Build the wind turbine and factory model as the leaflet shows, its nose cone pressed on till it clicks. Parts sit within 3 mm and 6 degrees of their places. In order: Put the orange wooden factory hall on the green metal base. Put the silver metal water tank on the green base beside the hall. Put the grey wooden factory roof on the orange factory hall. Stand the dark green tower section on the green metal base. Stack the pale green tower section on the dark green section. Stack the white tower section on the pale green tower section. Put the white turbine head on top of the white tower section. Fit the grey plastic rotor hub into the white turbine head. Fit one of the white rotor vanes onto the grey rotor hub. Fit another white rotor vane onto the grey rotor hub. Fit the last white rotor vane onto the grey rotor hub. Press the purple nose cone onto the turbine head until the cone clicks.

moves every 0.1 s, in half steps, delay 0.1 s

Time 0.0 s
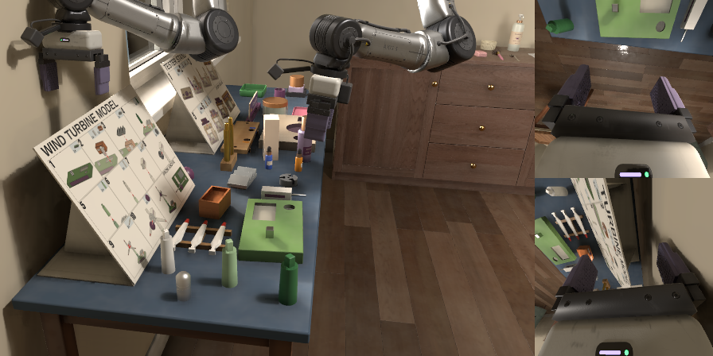C526 R413570483498599488401500513094e471551540 L530586480488599493521510597094e601550530

hold
L507496510502500504500
L520492530503500510500
L538486553506498519500
L551482575508498526500
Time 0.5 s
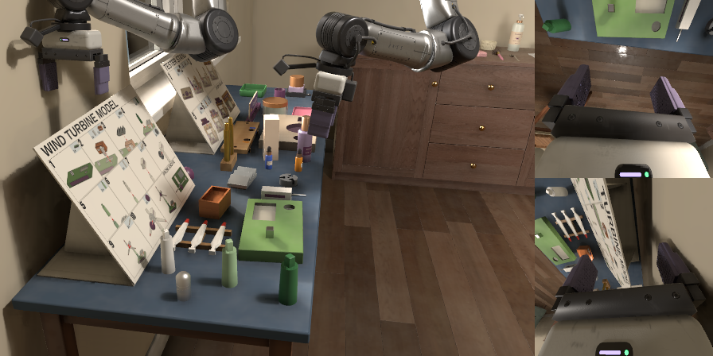C526 R413569483498599488401500513094e471551540 L534584485481598495519509598094e608551536

L560478587510498530500
L562476591512498531500e600480590
L562474591512496534500e603468592
L563474592512496534500
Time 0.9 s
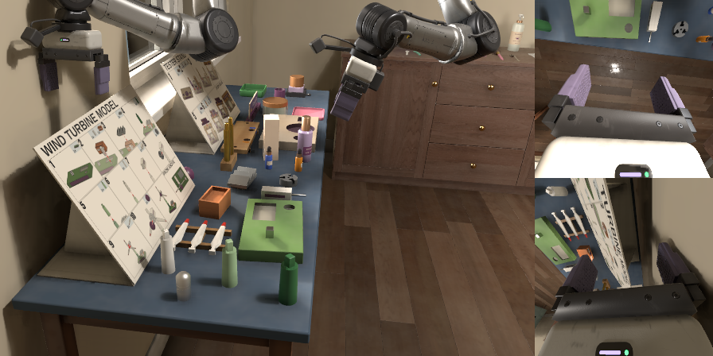C526 R413569483499599488401500513094e471551540 L546579504460592501516506599094e628547554

L563476592512498534500
L561476588512498531500
L551488573510498527500
L535508551507498520500
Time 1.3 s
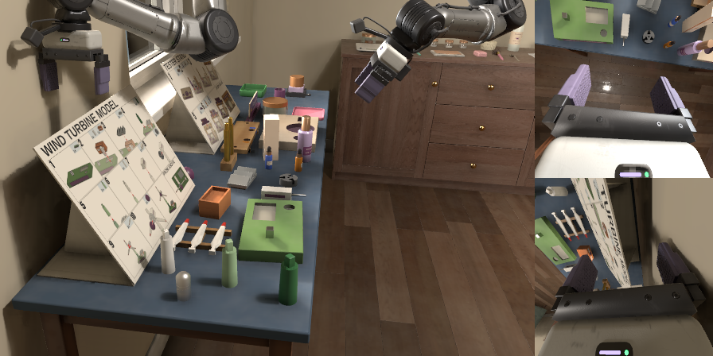C526 R413570483499599488401500513094e471551540 L559574521441581507513501599094e647535573

L517516528505498514500
L507510510
hold
hold
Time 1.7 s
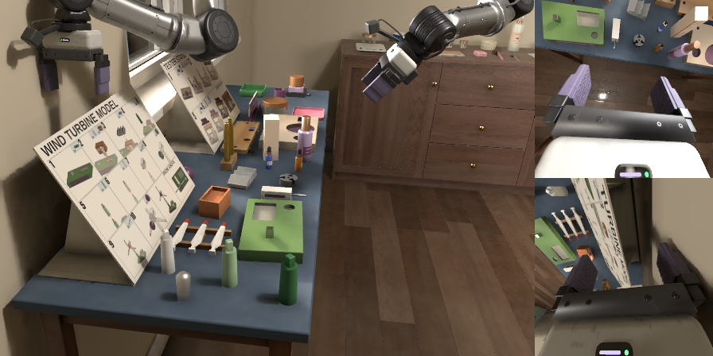C526 R413570483498599488401500513094e471551540 L561576525436577508512500599094e650531577

hold
hold
R504502501497494500500
R508504503493488500500e496512522
R515506506489480502500e491520538
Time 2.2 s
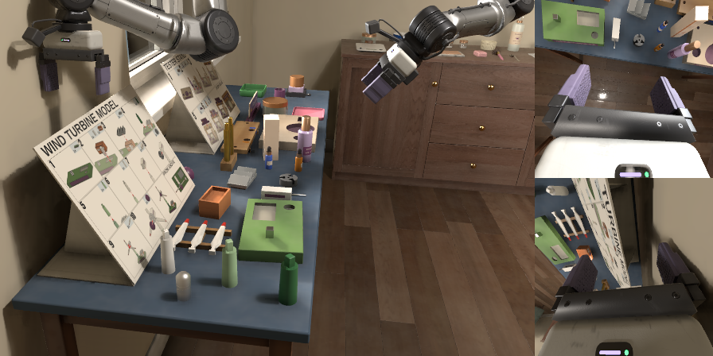C526 R414570483499599486400500509094e471552542 L561577525436577508512500599094e650531577

R524508508484470501500e489528554
R538510509482462501500e490530567
R552510514478454499500e489532579
R569508521475446496500e487532590
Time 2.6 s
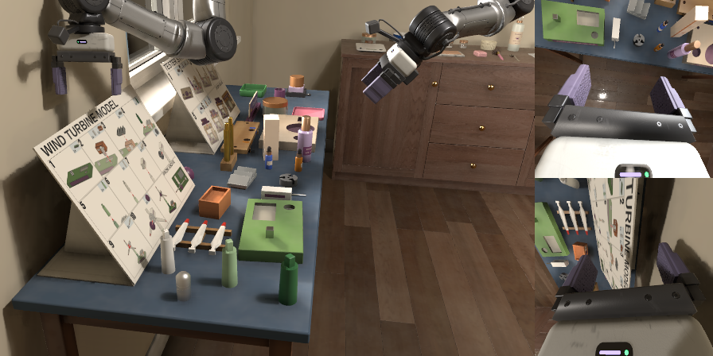C526 R421572485503596474401499483094e469558555 L561576525436577508512500599094e650531577

R587508530473440492500e486530602
R605506541474436488500e484524608
R619504551475432484500e484518612
R629500564476432479500e485510614
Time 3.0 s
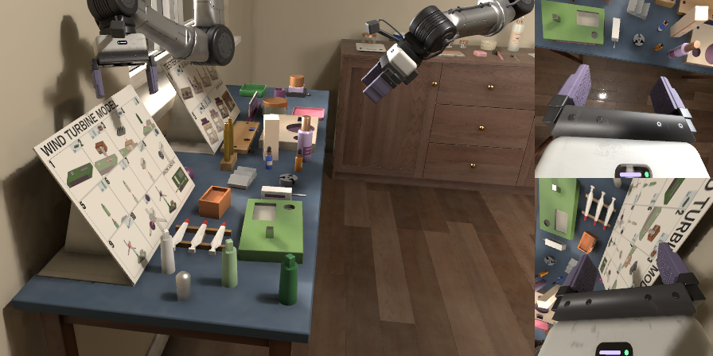C526 R442573493524590463419498442094e466563577 L561577525436577508512500599094e650531577

R633494576479434474500e486502609
R629486584482438471500e488496603
R620480587483444470500e488494593
R605476583484454471500e489490582
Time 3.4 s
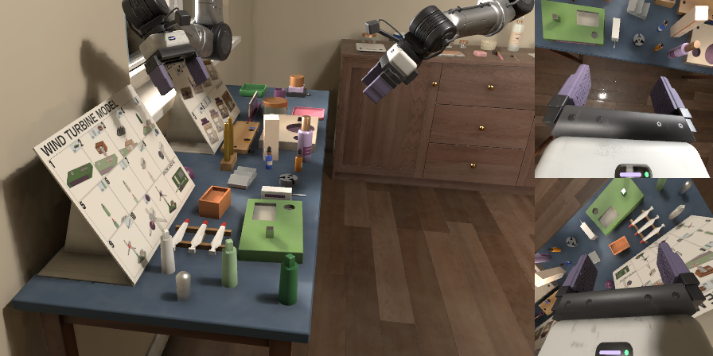C526 R468570510555577469451500413094e463563598 L561577525436577508512500599094e650531577

R585476573488462473500e493490567
R564478558494472478500e494490548
R541484538496482485500e494492531
R520492520499490492500
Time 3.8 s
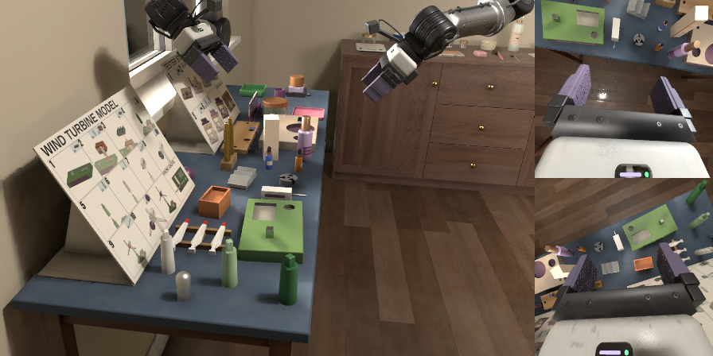C526 R482566522572566478470500405094e462561609 L561576525436577508512500599094e650531577

hold
hold
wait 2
B500500499
B502500495
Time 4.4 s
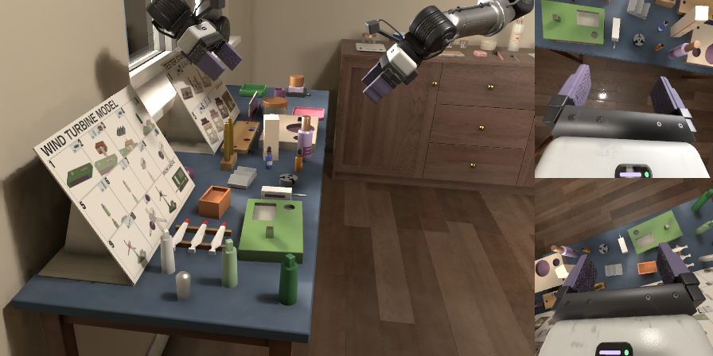C526 R483566523573565479472500404094e462561610 L561577525436577508512500599094e650531577

B503500488
B505500482
B507500475
B510500470
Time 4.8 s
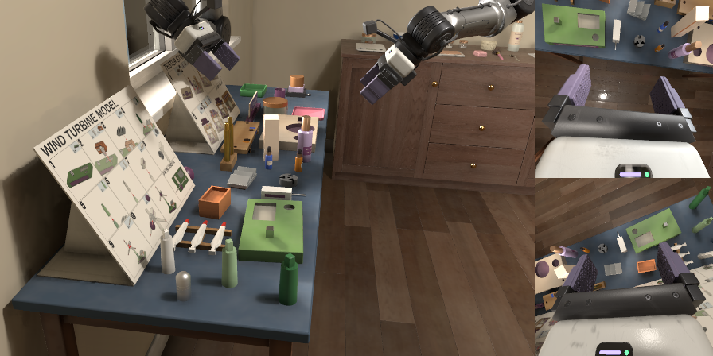C526 R480566523572565476468501405094e462561611 L558577522437577510516500599094e649531569

B512501463
B514501458
B516501452
B518502447
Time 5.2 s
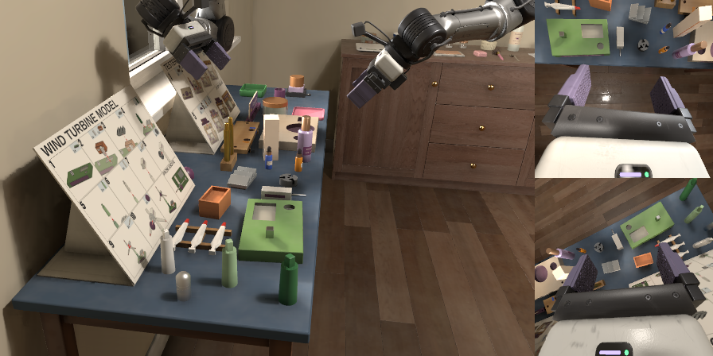C526 R473566523569565468458501409094e465561612 L550577513438577517527500596094e645531549

B520504442
B522505437
B525506433
B527508429
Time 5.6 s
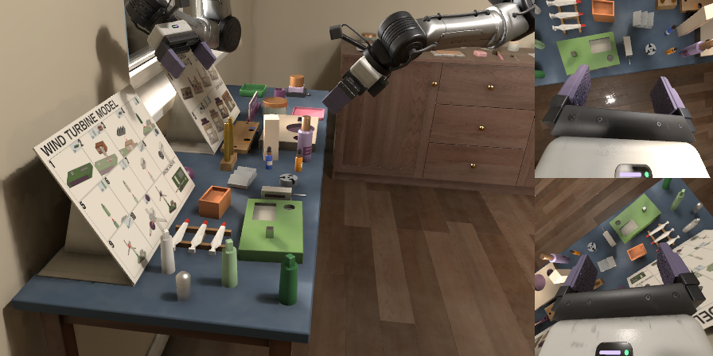C526 R462566524563565457443500418094e470561612 L537577501442577527543500590094e636531518

B529511425
B530513421
B531515419
B532518416
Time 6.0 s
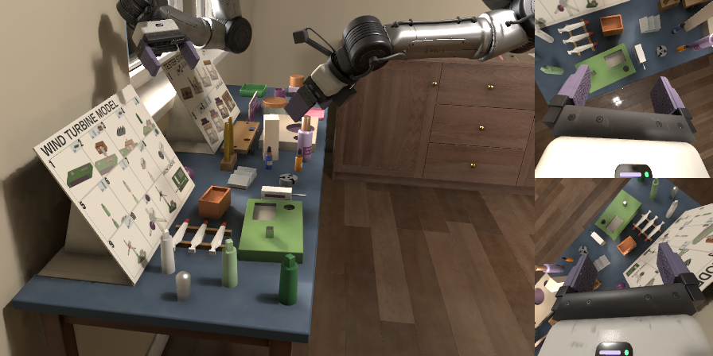C526 R451566524552565444426500432094e479561609 L519577486450577539562500579094e619531480

B532521414
B532523413
B531526412
B529528411
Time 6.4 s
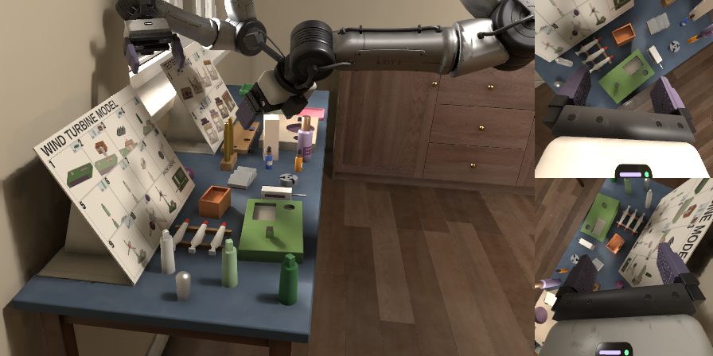C526 R442566526536565433412500453094e490561601 L498577472461577551579500561094e594531441

B528530410
B526532410
B524533411
B521534412
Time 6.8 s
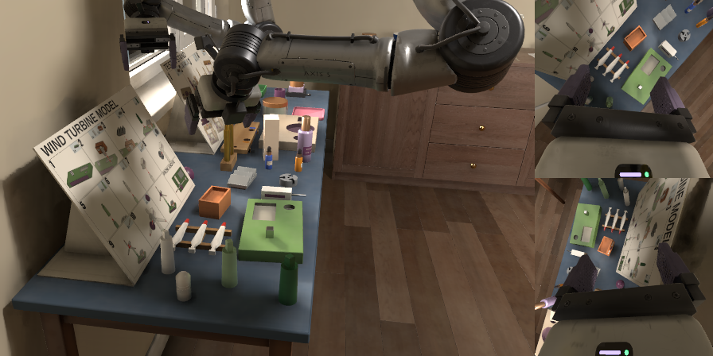C526 R438566529518565426403500477094e504561589 L478577462475577559592500538094e563531408

B518534414
B515534416
B512533418
B510531421
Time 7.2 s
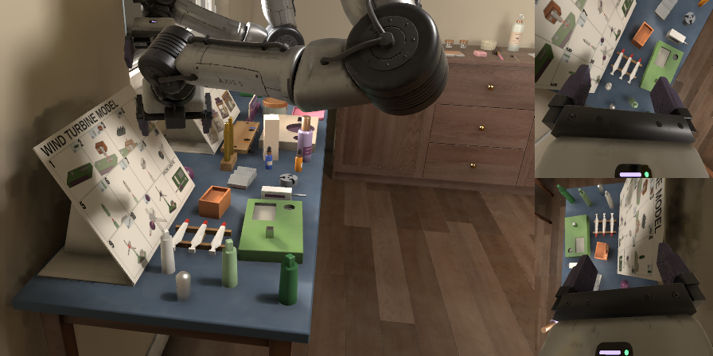C526 R438566533499565424400500502094e518561574 L461577458491577563599500515094e531531384

B508530424
B505528428
B503526432
B502523436
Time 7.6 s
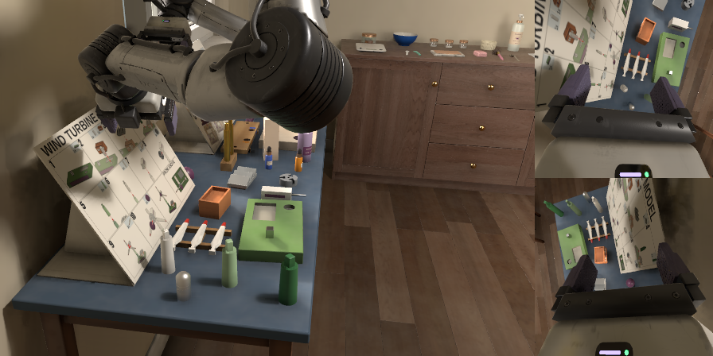C526 R443566536483565426403501523094e530561560 L449577458505577564600500493094e502531371

B500521441
B499518446
B499516451
B499514456
